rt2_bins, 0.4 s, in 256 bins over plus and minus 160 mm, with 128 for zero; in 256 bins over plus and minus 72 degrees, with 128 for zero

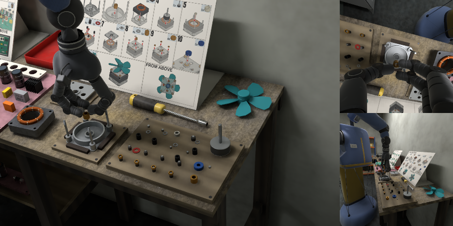R 615 16 69, -1 0 -100, -92 38 1, 5, tips 0 -16 159, 15 14 161, -15 9 159. Camera 787 -917 766, 2 79 -62, 99 -9 -7

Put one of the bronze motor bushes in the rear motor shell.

0 127 128 105 128 128 128 255 128 128 128 128 128 128 128 128 128
